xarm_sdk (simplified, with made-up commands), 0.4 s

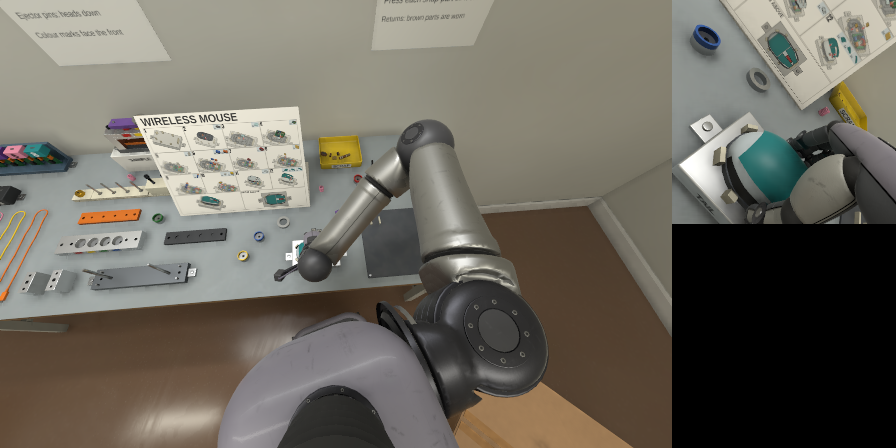R 353 -39 37, -2 0 -100, 98 -21 -2, 57, tips 13 8 105, 17 79 107, 2 77 105, -11 76 102. Base. Head -20 64. Camera 111 -23 684, 42 -15 -90, -34 -94 0
arm.set_servo_cartesian([352.9, -39.1, 36.8, -179.1, 0.3, 77.7])
arm.set_gripper_position(603)
arm.move_thumb(12.6, 8.2, 104.8)
arm.move_index(17.2, 78.8, 107.0)
arm.move_middle(2.4, 77.2, 105.1)
arm.move_ring(-10.8, 75.9, 102.4)
base.move(0.0, 0.0, 0.0)
head.move(-19.8, 63.5)

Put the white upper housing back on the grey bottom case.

arm.set_servo_cartesian([352.1, -38.9, 37.7, -179.1, 0.4, 77.6])
arm.set_gripper_position(808)
arm.move_thumb(12.6, -7.7, 103.8)
arm.move_index(17.2, 86.9, 104.7)
arm.move_middle(2.5, 87.3, 105.2)
arm.move_ring(-10.9, 86.3, 102.4)
base.move(0.1, 0.0, 0.0)
